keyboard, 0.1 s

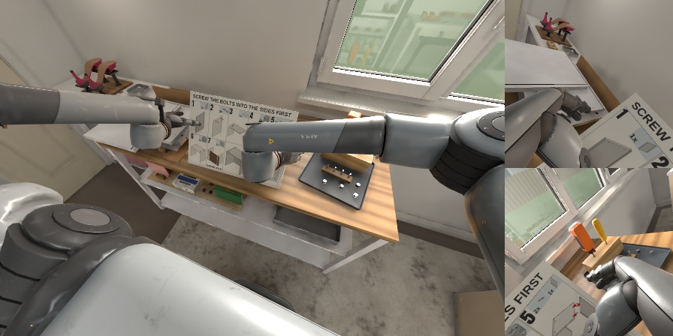R 99 413 446, -10 45 89, 98 18 1, 96, tips 17 -11 122, 29 104 124, 6 105 125, -18 105 121. L -245 415 569, 63 46 63, 76 -18 -62, 96, tips 17 11 122, 29 -104 124, 6 -105 124, -18 -105 121. Base. Head 23 51. Camera 1374, 0 78 63, 100 0 0

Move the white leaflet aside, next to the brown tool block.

R> d1 f4 w6 x1 L> d3 f3 w6
